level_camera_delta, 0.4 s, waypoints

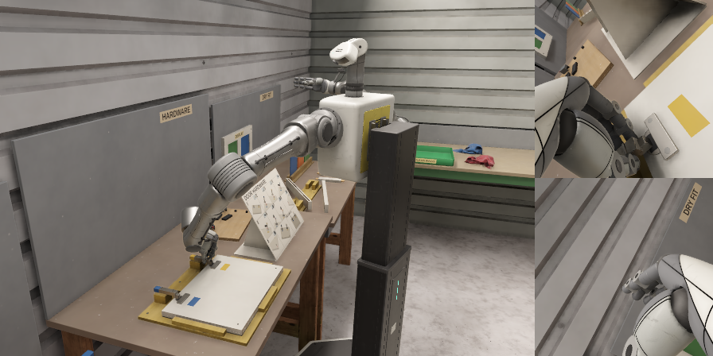R 163 189 2133, -97 -11 -22, -23 4 97, 104, tips 9 -10 133, 25 112 135, 7 113 135, -11 113 131. L -225 758 1384, -17 98 8, -36 2 -93, 10, tips 16 -36 133, 26 -62 135, 7 -62 134, -11 -47 60. Base. Camera 809, 0 31 95, 100 0 0

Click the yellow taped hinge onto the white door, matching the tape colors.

R497499499500500500500 L500497499499500498490t503471489i497514495m499513494r500500500 B500500500
